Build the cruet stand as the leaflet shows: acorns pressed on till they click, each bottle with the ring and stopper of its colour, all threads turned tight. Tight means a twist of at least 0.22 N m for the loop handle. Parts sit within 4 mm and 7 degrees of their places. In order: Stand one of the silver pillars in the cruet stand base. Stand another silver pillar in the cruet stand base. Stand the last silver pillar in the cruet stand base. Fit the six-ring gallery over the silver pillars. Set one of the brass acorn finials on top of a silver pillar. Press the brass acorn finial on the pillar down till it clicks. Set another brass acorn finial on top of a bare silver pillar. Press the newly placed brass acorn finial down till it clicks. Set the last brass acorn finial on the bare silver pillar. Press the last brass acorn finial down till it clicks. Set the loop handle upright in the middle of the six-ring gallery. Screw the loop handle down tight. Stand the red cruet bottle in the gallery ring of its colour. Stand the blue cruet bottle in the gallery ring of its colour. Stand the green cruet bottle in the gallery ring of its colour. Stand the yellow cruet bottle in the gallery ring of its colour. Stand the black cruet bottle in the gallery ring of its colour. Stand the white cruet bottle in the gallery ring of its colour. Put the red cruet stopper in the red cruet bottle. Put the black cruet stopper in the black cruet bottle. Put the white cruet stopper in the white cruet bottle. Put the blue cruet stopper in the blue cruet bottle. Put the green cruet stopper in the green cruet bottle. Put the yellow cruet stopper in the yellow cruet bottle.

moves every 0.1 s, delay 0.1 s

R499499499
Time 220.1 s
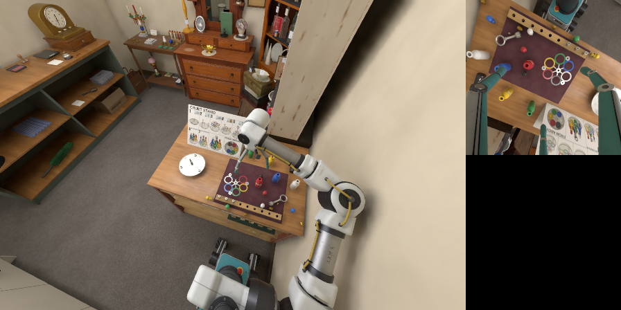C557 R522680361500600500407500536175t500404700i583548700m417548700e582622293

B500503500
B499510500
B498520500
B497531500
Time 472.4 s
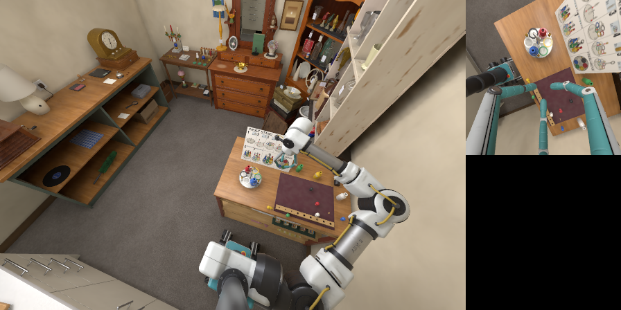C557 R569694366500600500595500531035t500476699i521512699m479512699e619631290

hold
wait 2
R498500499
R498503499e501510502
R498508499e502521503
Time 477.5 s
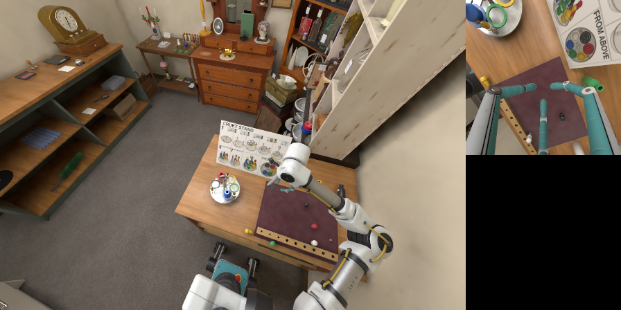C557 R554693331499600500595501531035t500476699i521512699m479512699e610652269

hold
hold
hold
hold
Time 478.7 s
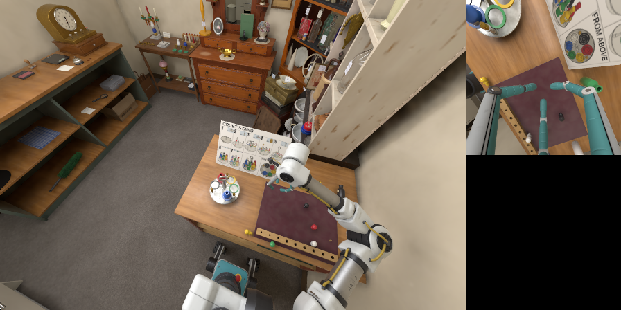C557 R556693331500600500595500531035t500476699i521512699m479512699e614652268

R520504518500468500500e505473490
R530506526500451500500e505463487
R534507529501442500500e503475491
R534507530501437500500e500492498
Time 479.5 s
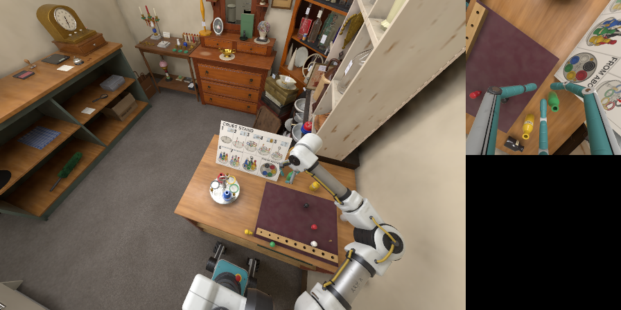C557 R576698348499600500505501600035t500476699i521512699m479512699e614645267

R532511528501435500500
R532513528501438499500
R529516526501445499500
R519518518501462499500
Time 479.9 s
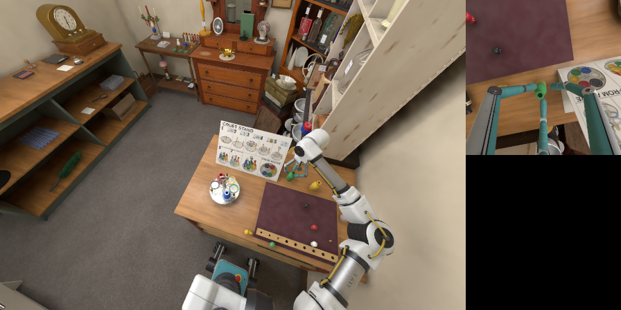C557 R586702357499600500439500579035t500476699i521512699m479512699e611648270

R510517509500479499500
R502512502
hold
hold
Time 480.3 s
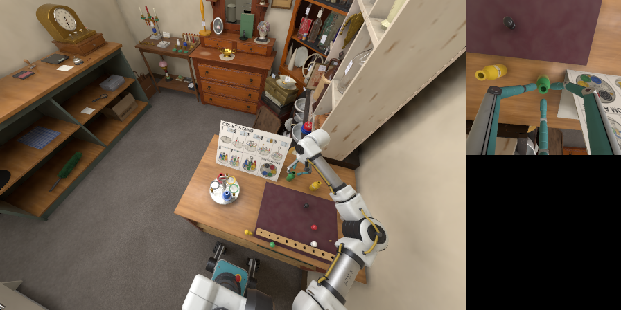C557 R589707360500600499425500567035t500476699i521512699m479512699e610651272

hold
hold
R499505499501500500500
R499512499
R499517498e503507497
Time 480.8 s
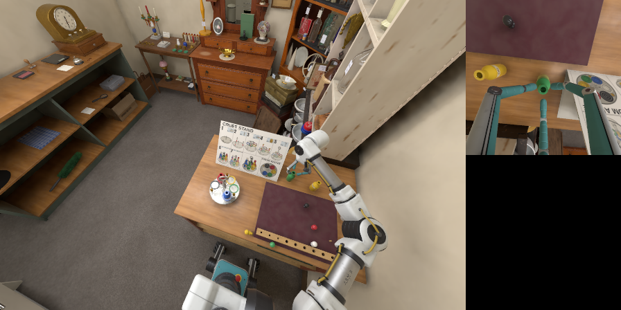C557 R589709360500600500425500566035t500476699i521512699m479512699e611652271

R499516498
hold
R498504499
R499500499500501500500
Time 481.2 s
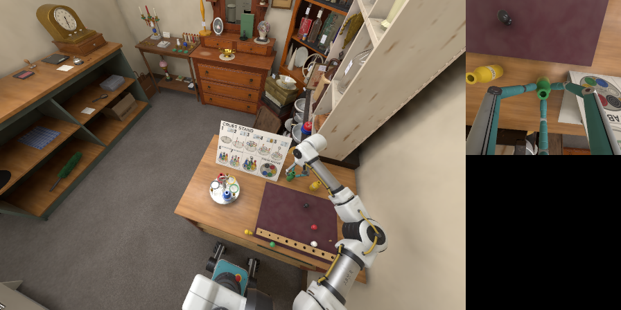C557 R589713360500600500425500566035t500476699i521512699m479512699e612653271

hold
hold
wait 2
Rt500501500i498499500m502499500
Rt500503500i496498500m504498500
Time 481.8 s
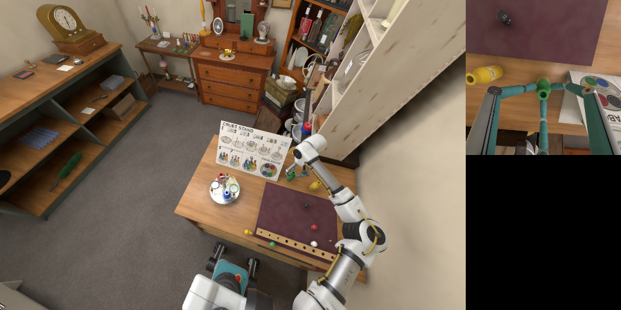C557 R589713360500600500426500567033t500477699i520512699m480512699e612653271

Rm504498500
Rt500503500i496498500m504498500
Rt500503500i496498500m504498500
Rt500503500i496498500m504498500
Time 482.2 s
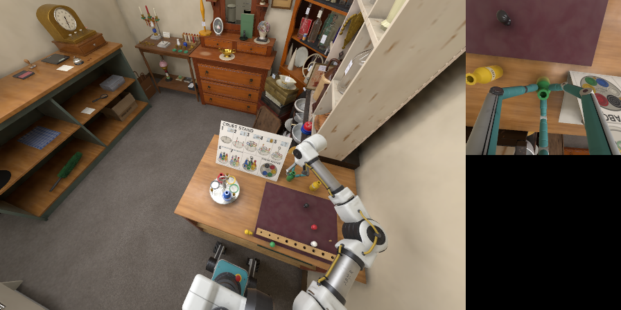C557 R589713360500600500426500567024t500481699i515509699m485509699e612653271

Rt500503500i496498500m504497500
Rt500503501i496498500m504497500
Rt500503501i501500500m499500500
Rt500502499i496497498m505497498
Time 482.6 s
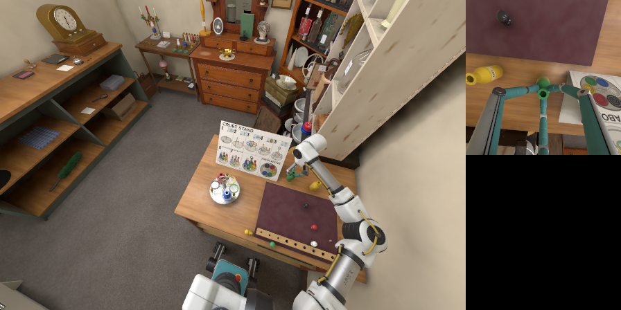C557 R589713360500600500426500567019t500484700i514508700m486508700e612653271

Rt500510496i485491494m515491494
Rt500516493i476486490m525486489
R498497500t500519493i474486489m526485488
R498485499500502500500i475487489
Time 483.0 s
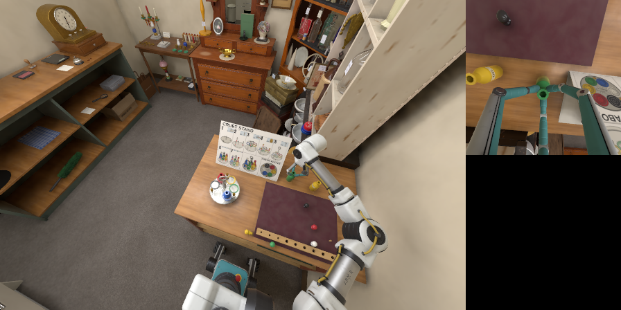C557 R589713360500600500426500567015t500485698i511507699m488507699e612653271

R497471499500504500500m526485488
R493458498501508500500i476486489
R486453496500511500500
R474460493500515499500
